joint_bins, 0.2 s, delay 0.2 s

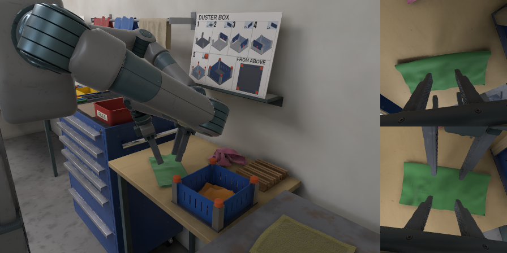R joints 60 7 -99 113 43 -101 124, 436 47 912, 28 -9 -96, -29 -96 0, 53. L joints 85 9 -121 87 -77 67 -124, 509 24 912, -28 8 -96, -29 -96 0, 54. Torso joints 878. Base. Camera -32 -847 1428, 54 77 -36, 82 -57 1

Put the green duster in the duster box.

125 128 126 124 124 132 127 105 124 127 127 123 126 126 126 108 128 128 128 128
